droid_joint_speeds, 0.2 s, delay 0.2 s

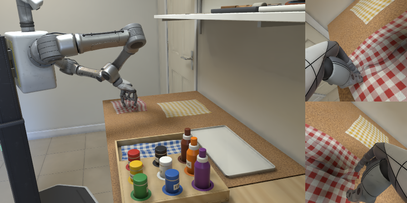R joints 92 34 -107 109 -127 77 -49, 540 -89 46, -2 1 -100, 91 -42 -2, 30, tips 13 18 134, 16 82 136, 7 47 80, -11 44 72. L joints 45 42 -66 111 29 -64 54, 619 95 25, -2 1 -100, -91 42 2, 0, tips 18 -47 134, 17 -60 137, 7 -48 68, -11 -47 60. Torso joints 734. Base. Camera -192 -1450 568, 52 79 -32, 82 -56 -4

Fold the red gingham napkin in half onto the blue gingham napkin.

[0.00, 0.01, -0.01, -0.04, -0.02, -0.03, -0.03, 0.80, -0.003, 0.005, 0.000, 0.000, -0.019, -0.004, 0.000, 0.000, -0.006, 0.000, 0.000, -0.005, 0.00, 0.00, 0.00, 0.00, 0.00, 0.00, 0.00, 1.00, 0.000, 0.000, 0.000, 0.000, 0.000, 0.000, 0.000, 0.000, 0.000, 0.000, 0.000, 0.000, 0.000, 0.000, 0.000, 0.00]
